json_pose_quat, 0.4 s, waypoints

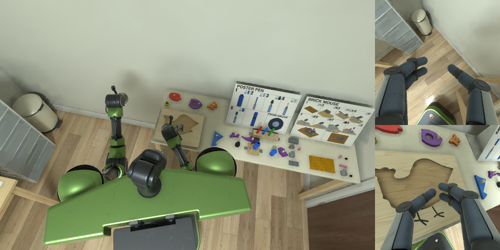R 548 -167 851, 43 -59 -69, -47 -80 39, 4, tips 0 -11 146, 12 10 147, -12 10 146. L 697 221 992, 41 49 -77, 49 -83 -27, 39, tips 0 29 145, 12 -27 146, -12 -27 146. Base. Camera -128 -58 2176, 45 -11 -88, -16 -99 4
{"right": {"position": [0.548, -0.167, 0.851], "rotation": [0.270, 0.903, -0.172, 0.287], "gripper": 0.004, "thumb": [0.000, -0.011, 0.146], "index": [0.012, 0.010, 0.147], "middle": [-0.012, 0.010, 0.146]}, "left": {"position": [0.697, 0.221, 0.992], "rotation": [0.209, -0.917, -0.204, -0.271], "gripper": 0.039, "thumb": [0.000, 0.029, 0.145], "index": [0.012, -0.027, 0.146], "middle": [-0.012, -0.027, 0.146]}, "base": [0.000, 0.000, 0.000]}

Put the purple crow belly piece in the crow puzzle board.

{"right": {"position": [0.549, -0.244, 0.860], "rotation": [0.180, 0.940, 0.013, 0.289], "gripper": 0.038, "thumb": [0.000, -0.029, 0.146], "index": [0.012, 0.027, 0.147], "middle": [-0.012, 0.028, 0.146]}, "left": {"position": [0.697, 0.221, 0.993], "rotation": [0.210, -0.917, -0.204, -0.272]}}
